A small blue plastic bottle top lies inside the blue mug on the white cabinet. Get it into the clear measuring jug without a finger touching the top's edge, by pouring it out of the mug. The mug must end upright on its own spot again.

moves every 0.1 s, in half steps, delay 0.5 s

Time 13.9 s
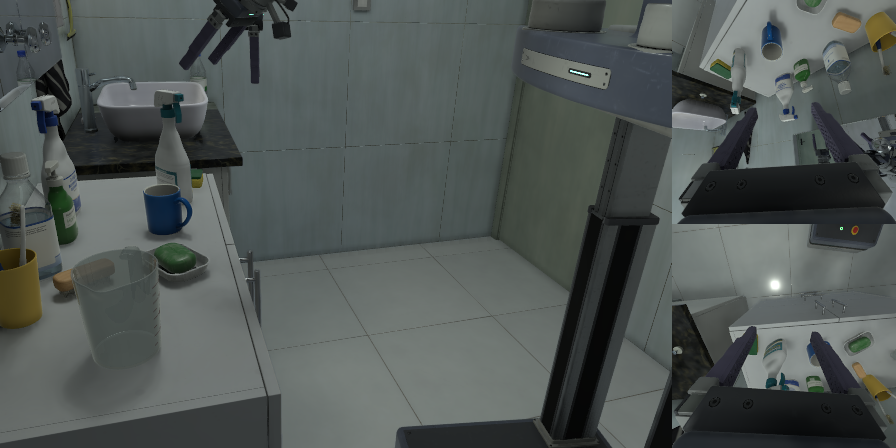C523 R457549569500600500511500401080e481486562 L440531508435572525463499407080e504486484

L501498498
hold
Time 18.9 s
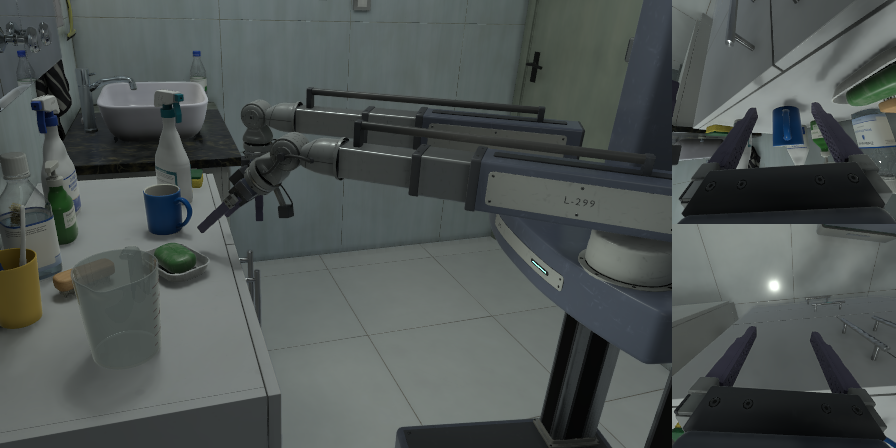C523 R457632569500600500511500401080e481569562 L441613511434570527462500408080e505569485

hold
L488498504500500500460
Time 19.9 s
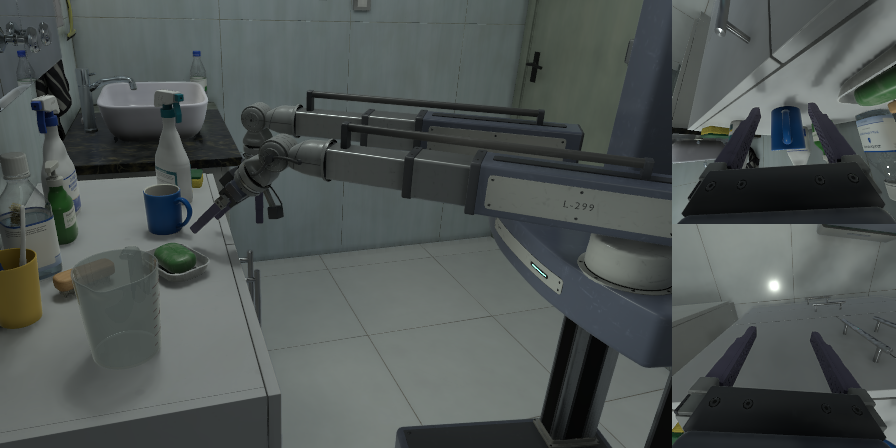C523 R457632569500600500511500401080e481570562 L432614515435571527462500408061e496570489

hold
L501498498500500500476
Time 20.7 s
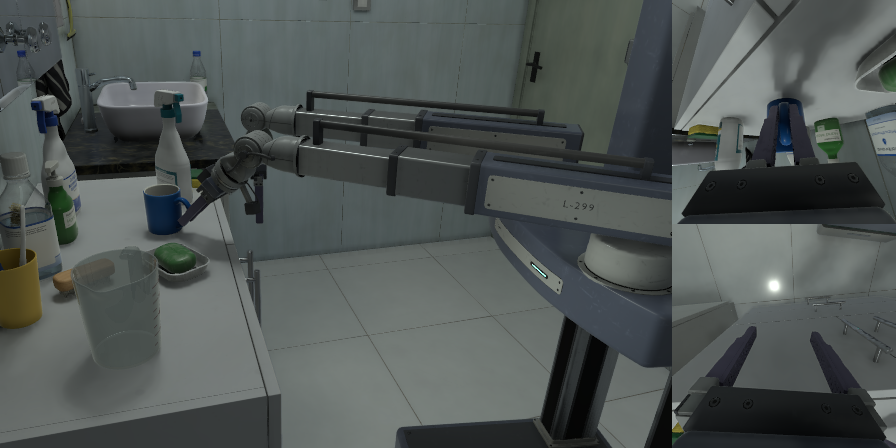C523 R457632569500600500511500401080e481570562 L424615518436572527462500408013e488570492

L501480498505502510500
L498460499510502521500
L498444499515502529500
L498434499516502531500
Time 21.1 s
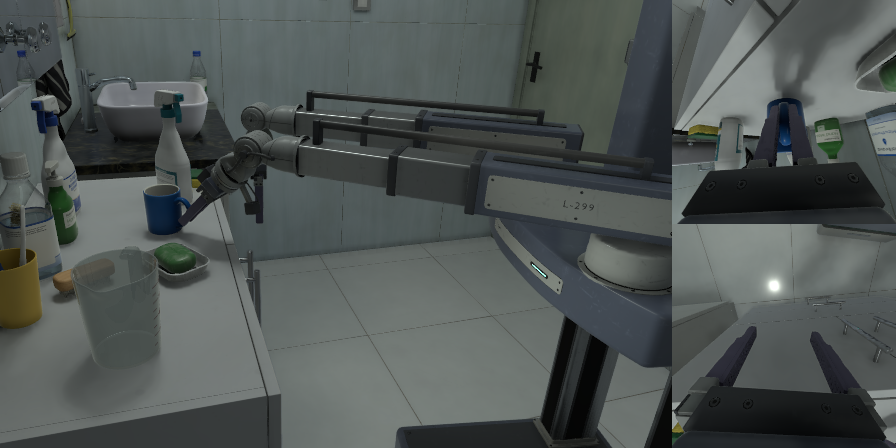C523 R457632569500600500511500401080e481570562 L424615518436572527462500408013e488570492

L498434499517502530500
L498448499515500521500
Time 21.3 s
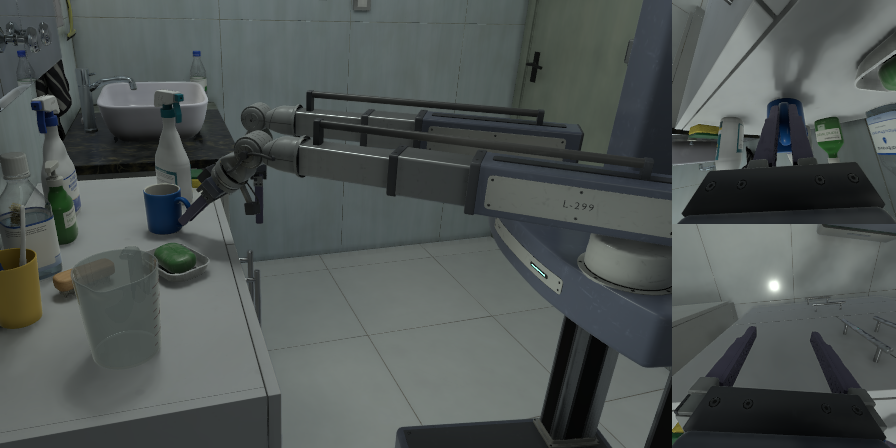C523 R457632569500600500511500401080e481570562 L424614518434570528461500408013e489570491

L498464499510500514500
L500480500505500508500
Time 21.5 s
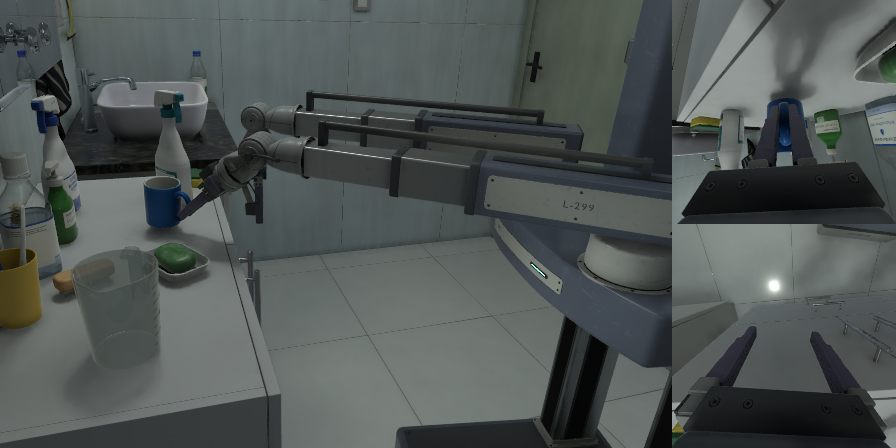C523 R457632569500600500511500401080e481570562 L424609518428562532460501408013e492570489

L501488498502500504500
L503494499
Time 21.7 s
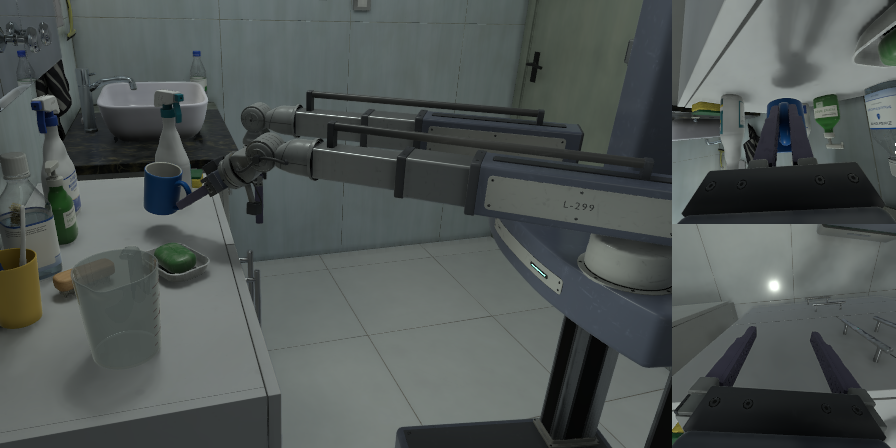C523 R457632569500600500511500401080e481570562 L424603518423552535459501409013e495570487

hold
hold
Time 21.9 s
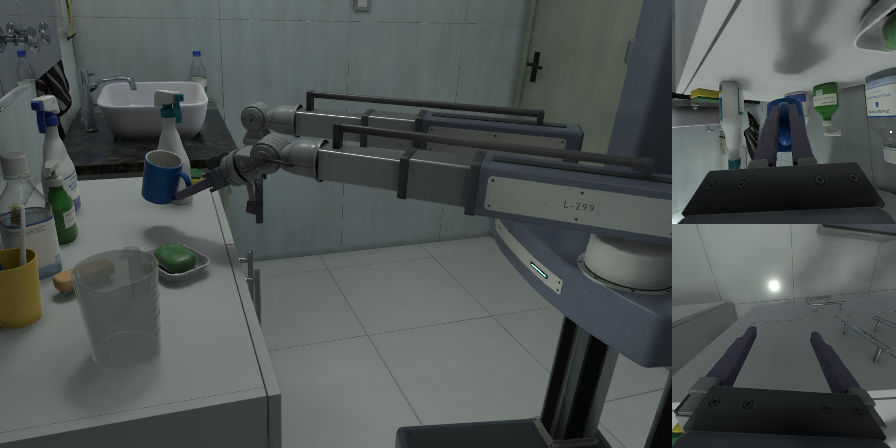C523 R457632569500600500511500401080e481570562 L423599518420547537459503409013e497570486

hold
hold
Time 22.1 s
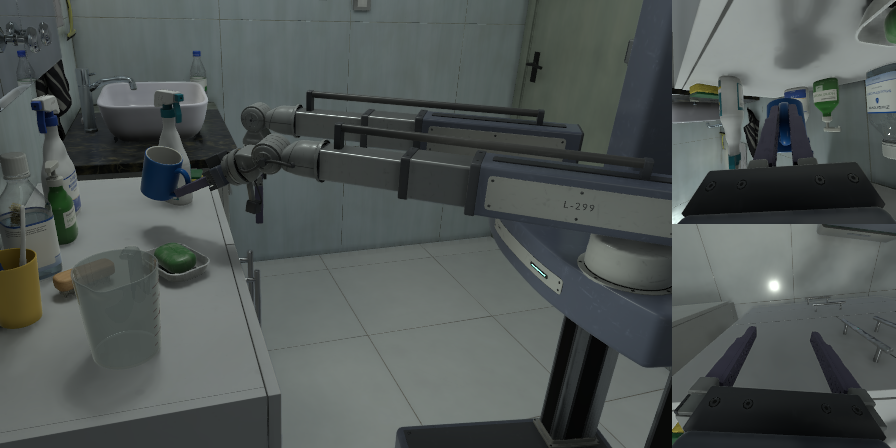C523 R457632569500600500511500401080e481570562 L423598518419546538459503409013e497570486

hold
L502494501
hold
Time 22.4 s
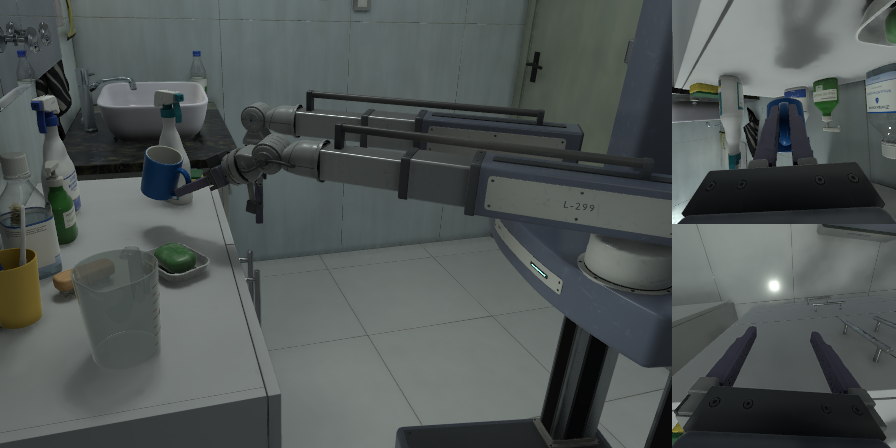C523 R457632569500600500511500401080e481570562 L423599518420546538459503409013e497570486

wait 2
L502492485506500502500
L506490468512498500500
L511486443521494497500
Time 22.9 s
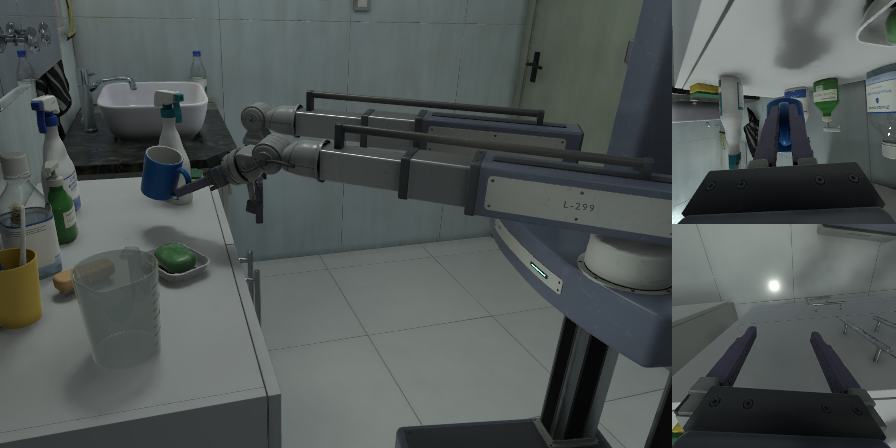C523 R457632569500600500511500401080e481570562 L423598519419546538459503409013e497570486

L512480422529492495500
L514476404534490495500
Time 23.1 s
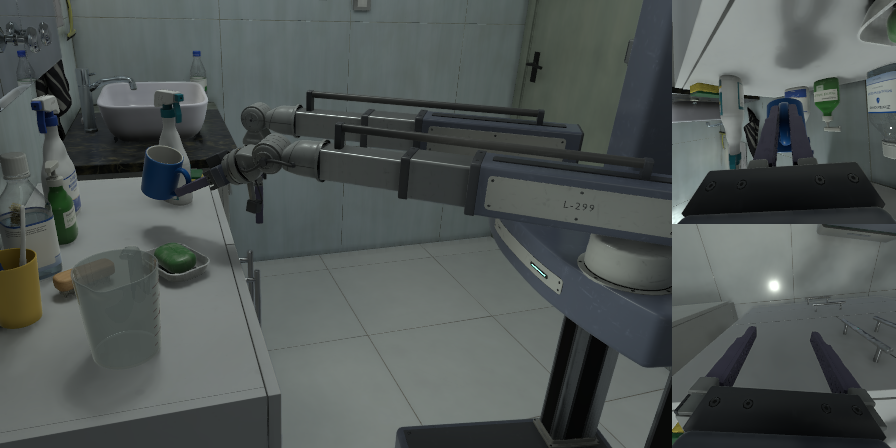C523 R457632569500600500511500401080e481570562 L423598519419546538459503409013e497570486

L515476398535490494500
L516474396538490493500
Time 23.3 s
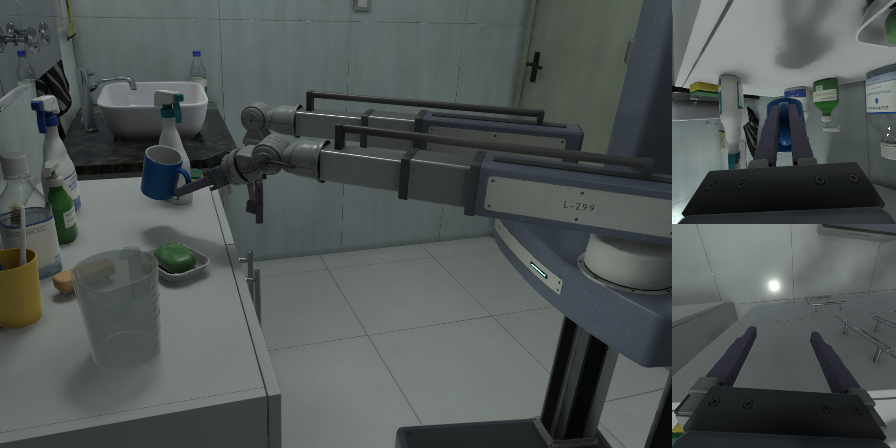C523 R457632569500600500511500401080e481570562 L424598516420545539460507409013e498570483

L515474398538490493500
L516472401538490493500
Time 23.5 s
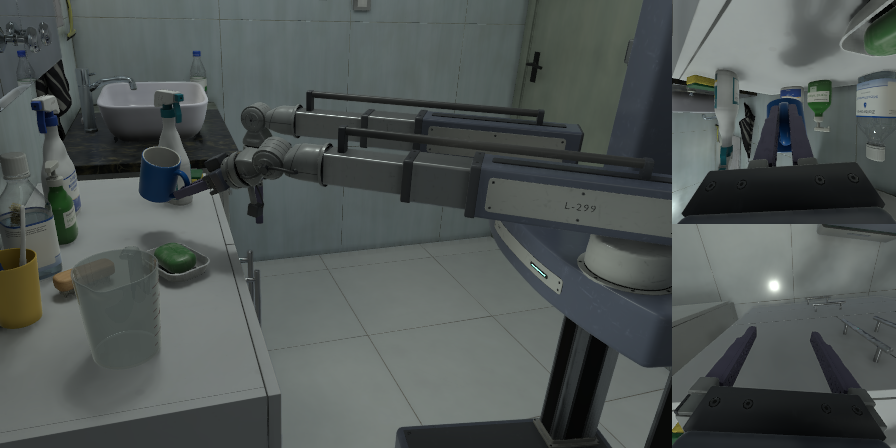C523 R457632569500600500511500401080e481570562 L425597509419543541462516409013e499570476

L516472401538490493500
L515470403538490493500
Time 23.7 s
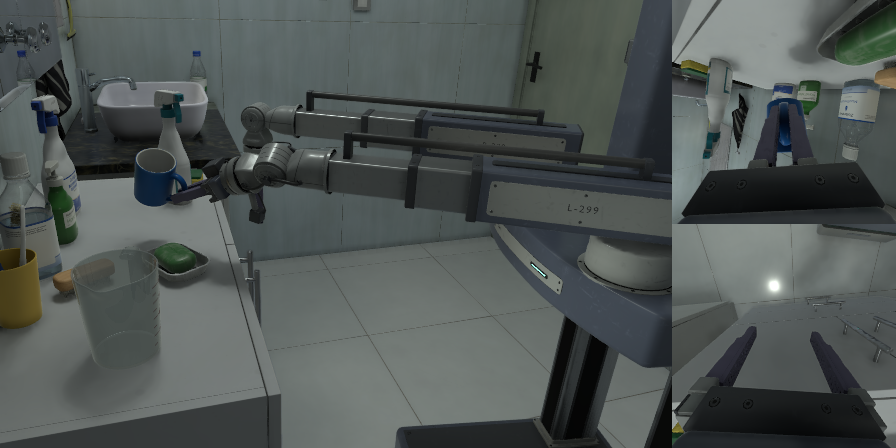C523 R457632569500600500511500401080e481570562 L426595498419540543466528410013e502570466

L514470404538492493500
L514470412538492493500
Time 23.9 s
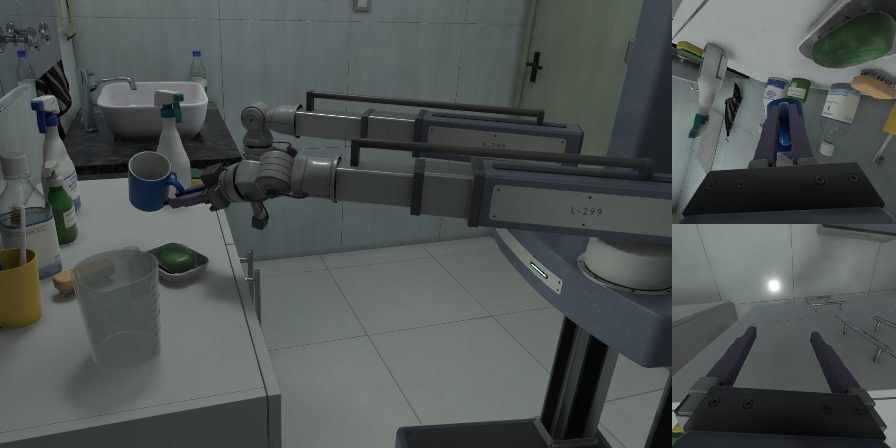C523 R457632569500600500511500401080e481570562 L428592488418536545470541414013e504570456

L513470413538492493500
L512472422538492493500
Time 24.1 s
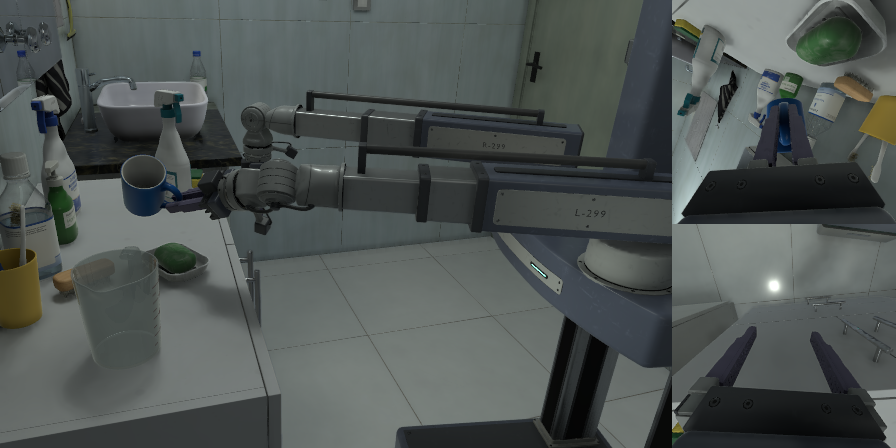C523 R457632569500600500511500401080e481570562 L430590478418532547474553419013e506570447

L510472428538494493500
L510472440536496492500
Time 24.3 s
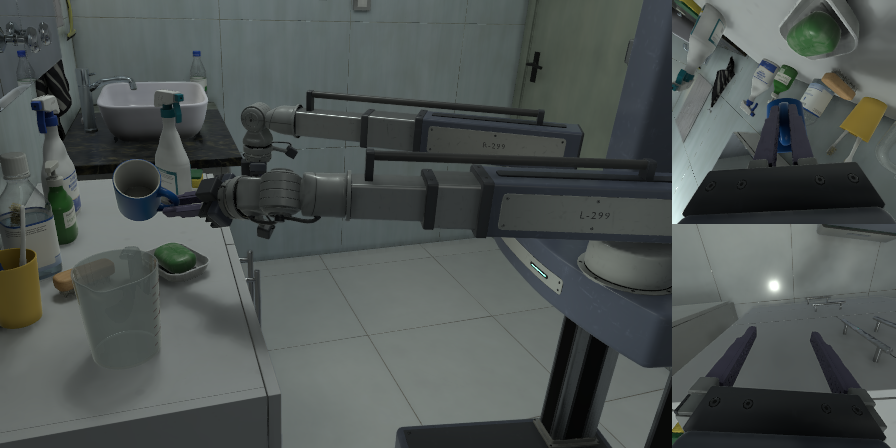C523 R457632569500600500511500401080e481570562 L431587468417528549478564426013e508570438

L510476452530496493500
L507482467522496495500
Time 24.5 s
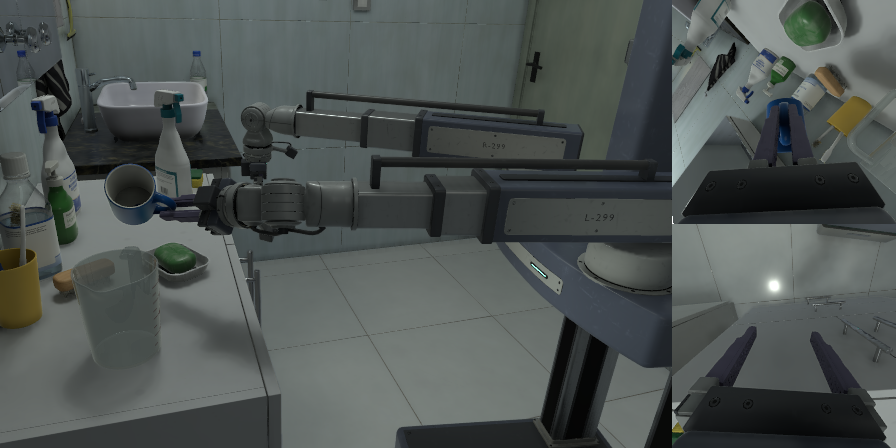C523 R457632569500600500511500401080e481570562 L432585459417524550482574435013e510570430

L506486480515498498500
hold
